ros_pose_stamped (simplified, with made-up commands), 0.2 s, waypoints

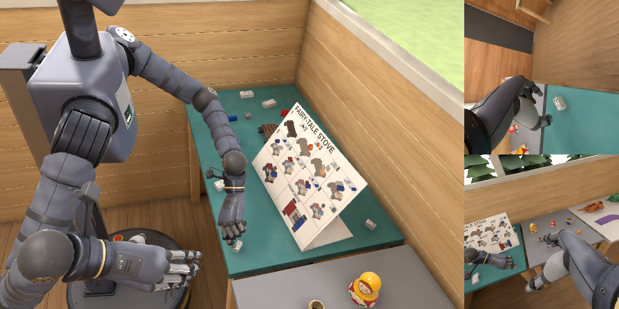R 259 -441 1142, 30 64 -71, 90 -43 0, 96, tips 15 -12 123, 21 106 124, 4 106 125, -13 107 122, -28 104 102. L 433 -213 845, 41 -28 -87, 56 83 0, 30, tips 15 -16 124, 15 -78 126, 7 -44 74, -10 -40 66, -21 -39 59. Base. Camera 324 -821 1723, 9 74 -67, 100 -7 5
right_pose: {position: {x: 0.2594, y: -0.4412, z: 1.1419}, orientation: {x: -0.781, y: -0.494, z: -0.321, w: 0.206}}
right_gripper: {position: 0.0960}
right_thumb: {thumb_x: 0.0149, thumb_y: -0.0121, thumb_z: 0.1231}
right_index: {index_x: 0.0211, index_y: 0.1057, index_z: 0.1242}
right_middle: {middle_x: 0.0039, middle_y: 0.1063, middle_z: 0.1253}
right_ring: {ring_x: -0.0125, ring_y: 0.1067, ring_z: 0.1216}
right_little: {little_x: -0.0281, little_y: 0.1044, little_z: 0.1022}
left_pose: {position: {x: 0.4329, y: -0.2129, z: 0.8445}, orientation: {x: 0.284, y: 0.924, z: -0.074, w: 0.245}}
left_gripper: {position: 0.0304}
left_thumb: {thumb_x: 0.0149, thumb_y: -0.0156, thumb_z: 0.1243}
left_index: {index_x: 0.0148, index_y: -0.0782, index_z: 0.1255}
left_middle: {middle_x: 0.0066, middle_y: -0.0437, middle_z: 0.0738}
left_ring: {ring_x: -0.0096, ring_y: -0.0402, ring_z: 0.0656}
left_little: {little_x: -0.0214, little_y: -0.0392, little_z: 0.0593}
base: {forward: 0.0000, left: 0.0000, turn_left: 0.000}

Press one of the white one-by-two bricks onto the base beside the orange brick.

right_pose: {position: {x: 0.2594, y: -0.4412, z: 1.1418}, orientation: {x: -0.781, y: -0.494, z: -0.321, w: 0.206}}
right_thumb: {thumb_x: 0.0149, thumb_y: -0.0120, thumb_z: 0.1231}
left_pose: {position: {x: 0.4330, y: -0.2131, z: 0.8384}, orientation: {x: 0.283, y: 0.924, z: -0.074, w: 0.245}}
left_gripper: {position: 0.0307}
left_thumb: {thumb_x: 0.0150, thumb_y: -0.0153, thumb_z: 0.1243}
left_index: {index_x: 0.0148, index_y: -0.0784, index_z: 0.1256}
left_middle: {middle_x: 0.0066, middle_y: -0.0437, middle_z: 0.0739}
left_ring: {ring_x: -0.0096, ring_y: -0.0403, ring_z: 0.0649}
left_little: {little_x: -0.0212, little_y: -0.0388, little_z: 0.0584}
